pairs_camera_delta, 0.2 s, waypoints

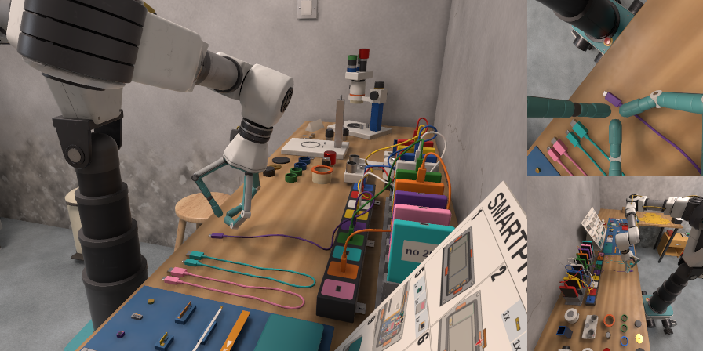R -86 105 804, -33 87 38, 94 35 0, 12, tips 0 -12 168, 11 6 167, -10 6 167. Base. Camera 409, -1 -93 -36

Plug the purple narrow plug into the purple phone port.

position x=+0 y=+24 z=+10 rotation rx=+0.0 ry=+0.0 rz=+0.1 grip=+1 thumb thumb_x=+0 thumb_y=+0 thumb_z=-1 index index_x=+0 index_y=+0 index_z=+0 middle middle_x=+0 middle_y=+0 middle_z=-1 | base forward=+0 left=+0 turn_left=+0.0
